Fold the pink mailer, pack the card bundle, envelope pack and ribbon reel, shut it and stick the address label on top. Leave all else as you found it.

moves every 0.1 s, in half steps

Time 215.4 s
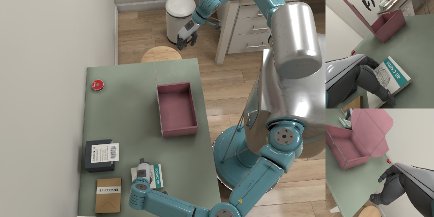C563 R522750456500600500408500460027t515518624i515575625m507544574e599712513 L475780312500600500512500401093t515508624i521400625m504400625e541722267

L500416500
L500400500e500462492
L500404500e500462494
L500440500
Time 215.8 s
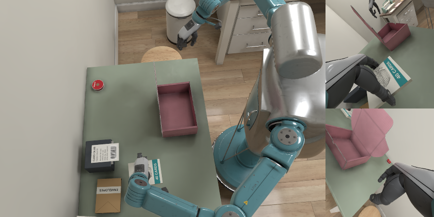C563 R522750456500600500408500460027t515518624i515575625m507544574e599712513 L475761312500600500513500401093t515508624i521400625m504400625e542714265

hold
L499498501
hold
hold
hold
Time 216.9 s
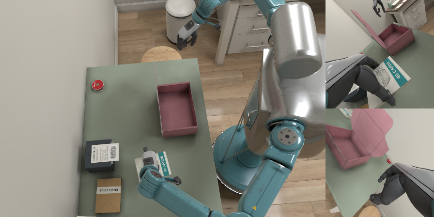C563 R522750456500600500408500460027t515518624i515575625m507544574e599712513 L486759319500600499527499404093t515508624i521400625m504400625e548713260

L595494548500462500500
L591500538501462499500
L590504528501462499500
L577506529501462499500
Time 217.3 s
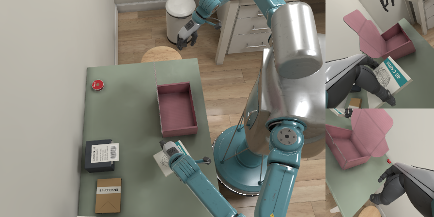C563 R522750456500600500408500460027t515518624i515575625m507544574e599712513 L505759327500600499554499416093t515508624i521400625m504400625e562710252

L558506536501462499500
L538504549501462499500
L522502562501462499500
L508500572501462499500
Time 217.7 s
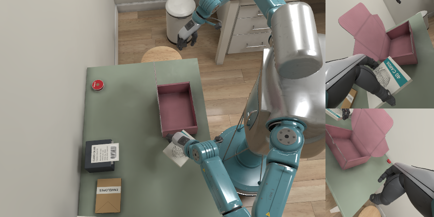C563 R522750456500600500408500460027t515518624i515575625m507544574e599712513 L512760338500600499575499434093t515508624i521400625m504400625e559711253

L499498578501462499500e406518561
L495498579500462500500
L493498580500460500500
L493498583501460501500
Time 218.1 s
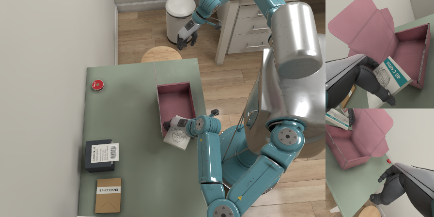C563 R522750456500600500408500460027t515518624i515575625m507544574e599712513 L511760353501600500589499455093t515508624i521400625m504400625e538716269

L493496583501462501500t499488503i501508502
L494498582500462500500
L494500582500462500500e442508625
L494504582500462500500e456498626
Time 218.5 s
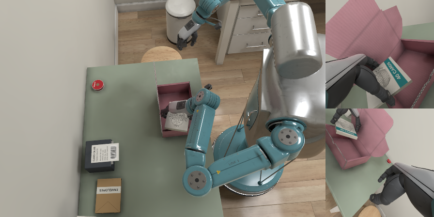C563 R522750456500600500408500460027t515518624i515575625m507544574e598712513 L509760373500600500599500486093t514508624i522400626m505400625e522719294

L494512582500462500500e468486621
L496536575500466500500e479478610
L496564564501472501500e489484590
L497586535501484501500e500512555
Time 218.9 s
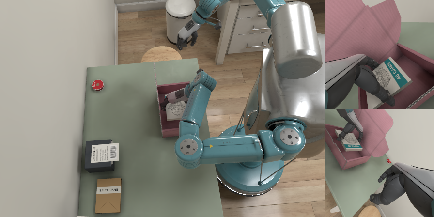C563 R522750456500600500408500460027t515518624i515575625m507544574e599712513 L508767387500600500600500508093t514508624i522400626m505400625e517716318

L500594511t502487502i499508501m499505500e506540519
L501572499e507538504
L501540499e504522502
L500518500e503510500
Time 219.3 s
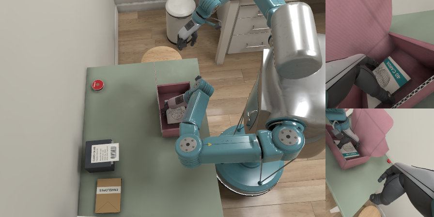C563 R522750456500600500408500460027t515518624i515575625m507544574e599712513 L508783389500600500600500510092t515507624i521401625m504401625e518723321

L500508500
L499504499500498500500
hold
hold
hold
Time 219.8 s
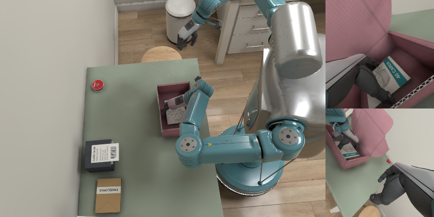C563 R522750456500600500408500460027t515518624i515575625m507544574e599712513 L508784389500600500599500511092t515507624i521401625m504401625e518723321

Lt500494501i500504501m500502500
Lt499500500i500501500m500501500
Lt500501500i500499500m500499500
Lt500501500i500498500m500498500
Lt500501500m500497500
Lt500502500i500498500m500497500
Lt500504499i500496499m500494500
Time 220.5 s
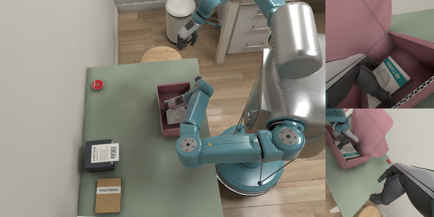C563 R522750456500600500408500460027t515518624i515575625m507544574e599712513 L508784389500600500599500511096t515511624i521397625m504398625e518723321

Li500496499
Lt500501500m500497500
hold
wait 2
Lm500499500
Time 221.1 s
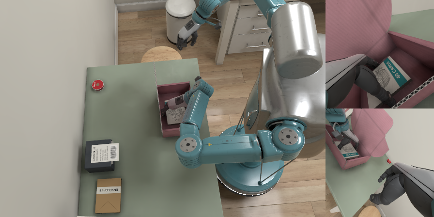C563 R522750456500600500408500460027t515518624i515575625m507544574e599712513 L508784389500600500599500511096t515513623i521393624m504394625e518723321

hold
hold
L500458500m501499499
L500414500
L500396500e492438497
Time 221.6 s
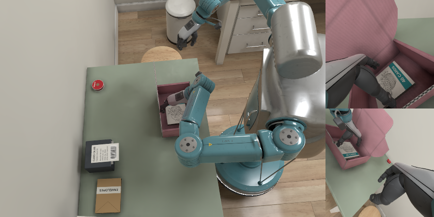C563 R522750456500600500408500460027t515518624i515575625m507544574e599712513 L508772389500600500599500511096t515512623i521393624m505393625e517719320

L502402496500504500500m500499500e493418496
L505418479500514500500e497424467
L511438459499526499500
L513462447499532499500
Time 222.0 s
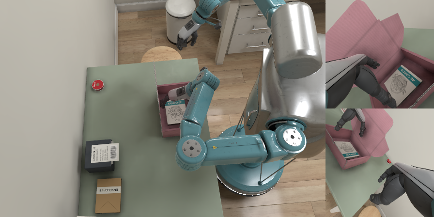C563 R522750456500600500408500460027t515518624i515575625m507544574e599712513 L509756383500600500600500497096t515512623i521393624m505393625e517705313

L513482444500534500500
L513492444500536500500
L513492444500536500500
L513492444500534500500
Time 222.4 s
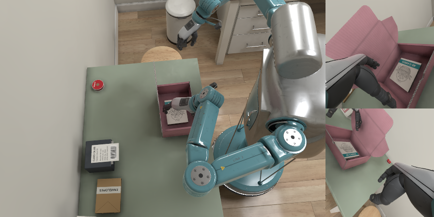C563 R522750456500600500408500460027t515518624i515575625m507544574e599712513 L513754370499600500596501471096t515512623i521393624m505393625e522704293

L512492448500532500500
L507496469499520499500
hold
L500500500
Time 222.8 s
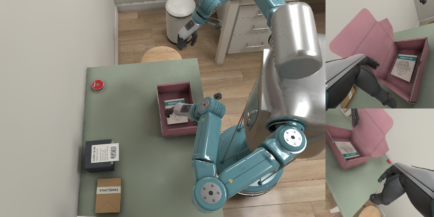C563 R522750456500600500408500460027t515518624i515575625m507544574e599712513 L514753365500600500591500460096t515512623i521393624m505393625e527704282

L500500500500500500500
L500500500
hold
hold
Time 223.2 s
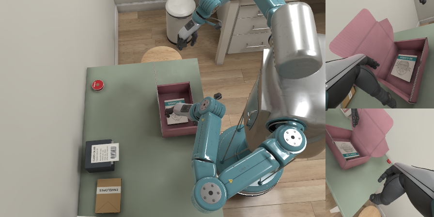C563 R522750456500600500408500460027t515518624i515575625m507544574e599712513 L514753365500600500591500459096t515512623i521393624m505393625e527704282

hold
hold
L505462476500490500500t500506497i500494497m500495497
L510426452500480500500t500508496i500493496m500493496
L510412441500476500500t500507496i500493496
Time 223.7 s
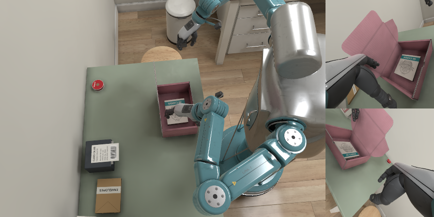C563 R522750456500600500408500460027t515518624i515575625m507544574e599712513 L515745360500600500594500466096t515516621i521392623m505389623e530700278

L505416438500476500500i500495496
L484432433499478499500
L460454428499482499500
L436488434499488499500i500498499
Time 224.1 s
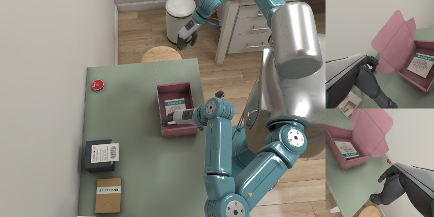C563 R522750456500600500408500460027t515518624i515575625m507544574e599712513 L513731348500600500598500480096t515520619i521388620m505386621e539695268

L421518445500494500500
L414536452
L414542455
L414544458499502501500e510514490
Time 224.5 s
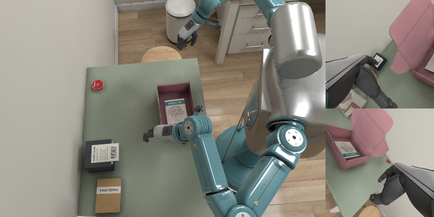C563 R522750456500600500408500460027t515518624i515575625m507544574e599712513 L494736334501600500599499484096t515520619i521386620m505386621e544702263

L414544458e504512496
L414542458501502501500
L414544458501502501500
L412544459
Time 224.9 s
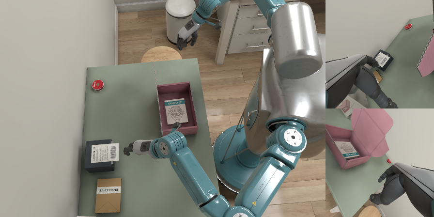C563 R522750456500600500408500460027t515518624i515575625m507544574e599712513 L476746325501600500598499483096t515520619i521386620m505386621e544705262

L412544459
L414542458
L414542458
L414540455500498503500
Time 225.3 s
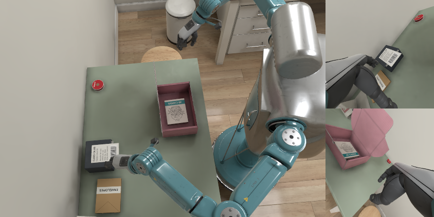C563 R522750456500600500408500460027t515518624i515575625m507544574e599712513 L457755315501600500598499482096t515520619i521386620m505386621e539708267

L415536451500494503500
L418526442499484501500e466504540
L426522438500476500500
L442538447500476503500
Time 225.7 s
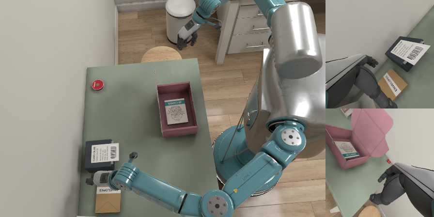C563 R522750456500600500408500460027t515518624i515575625m507544574e599711513 L440761302501600500600499493096t515520619i521386620m505386621e532710275

L462560462500480503500
L479544481499488501500
L493516496
hold
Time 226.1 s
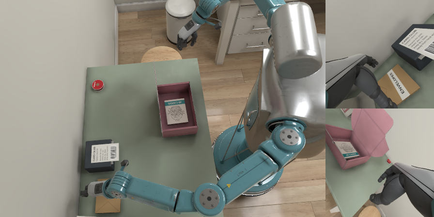C563 R522750456500600500408500460027t515518624i515575625m507544574e599712513 L435769296500600500600500502096t515520619i521386620m505386621e529714279

hold
hold
hold
hold
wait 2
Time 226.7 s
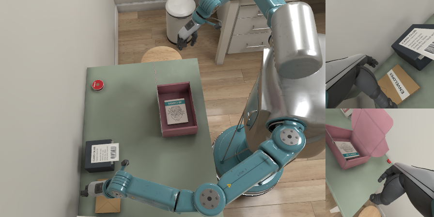C563 R522750456500600500408500460027t515518624i515575625m507544574e599712513 L435769296500600500600500502096t515520619i521386620m505386621e529714279

L503524497
L509548495
L509560495
L503556497
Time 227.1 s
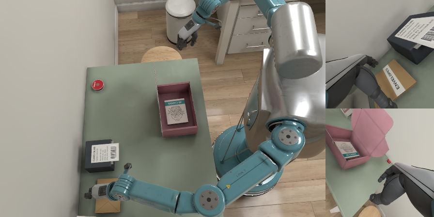C563 R522750456500600500408500460027t515518624i515575625m507544574e599712513 L436779295500600500600500502096t515520619i521386620m505386621e530717279

L500542500
L500526503
L500514500
L500510500
